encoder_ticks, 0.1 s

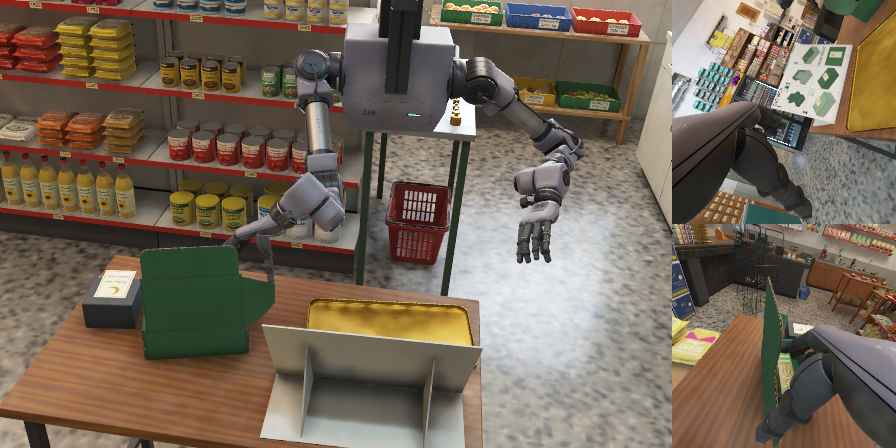R joints 43 -9 71 -51 -104 102, 625 -318 234, 36 -10 -93, -28 -96 0, 96, tips 15 -12 123, 26 105 125, 5 107 125, -16 106 121, -40 102 103. L joints -19 54 133 26 -35 -5, 480 345 223, 61 14 -78, -65 66 -38, 96, tips 15 12 123, 26 -105 124, 5 -106 125, -16 -106 122, -40 -102 103. Torso joints 451. Base. Camera 1900 -87 1137, -86 -3 -52, -5 100 4
2542,1942,2861,1471,863,3208,96,15,-12,123,26,105,125,5,107,125,-16,106,121,-40,102,103,1837,2660,3559,2340,1648,1990,96,15,12,123,26,-105,124,5,-106,125,-16,-106,122,-40,-102,103,451,0,0,2048

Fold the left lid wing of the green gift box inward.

2547,1945,2826,1475,870,3226,96,15,-12,123,26,107,124,5,106,125,-16,106,121,-40,102,103,1838,2660,3559,2340,1647,1990,96,15,12,123,26,-105,124,5,-106,125,-16,-106,122,-40,-102,103,451,0,0,2048
